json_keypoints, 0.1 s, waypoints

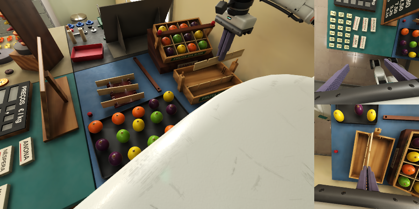R 340 -593 161, -2 -2 -100, 95 -32 -1, 3. L 364 248 280, 0 0 -100, 0 -100 0, 128. Base. Head -42 52. Camera 126 -50 510, 46 -41 -79, -67 -74 0
{"right": {"points": [341.8, -590.5, 280.8, 328.9, -589.4, 161.0, 350.7, -596.9, 160.8]}, "left": {"points": [363.7, 248.5, 399.5, 363.9, 174.5, 279.6, 363.7, 322.5, 279.5]}, "base": [0.0, 0.0, 0.000], "head": [-0.732, 0.908]}

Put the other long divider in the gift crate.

{"right": {"points": [377.1, -594.6, 270.8, 366.0, -595.1, 150.9, 385.0, -601.6, 150.8]}, "left": {"points": [363.6, 248.5, 398.8, 363.7, 174.4, 278.9, 363.5, 322.4, 278.8]}, "base": [-0.3, -0.1, 0.000], "head": [-0.730, 0.908]}
